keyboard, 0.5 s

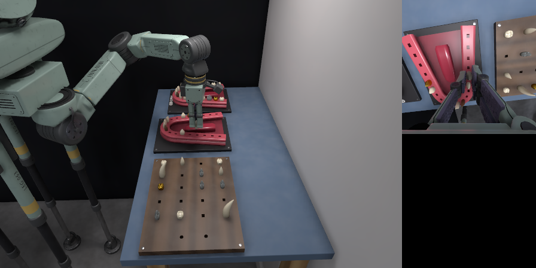R -21 495 744, 0 100 0, -12 0 -99, 11. Camera 584, -1 59 80, 100 1 0

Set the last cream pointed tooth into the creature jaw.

> d1 f4 w1 q1 x11
